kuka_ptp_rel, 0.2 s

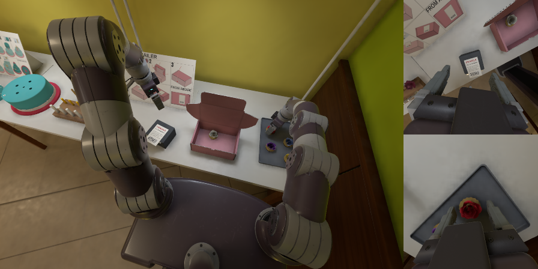R joints 8 79 14 38 9 48 -74, 611 -240 39, 5 11 -99, 87 -50 -1, 73. L joints 25 19 13 101 9 41 -74, 442 341 305, 14 -5 -99, -67 -74 -5, 94. Torso joints 797. Base. Camera 9 17 856, 49 13 -86, 26 -97 0

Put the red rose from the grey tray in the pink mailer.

R: PTP_REL {A1 0.03, A2 3.11, A3 -1.13, A4 -2.13, A5 -0.02, A6 0.15, A7 -0.01}
R: GRIP(70.9)
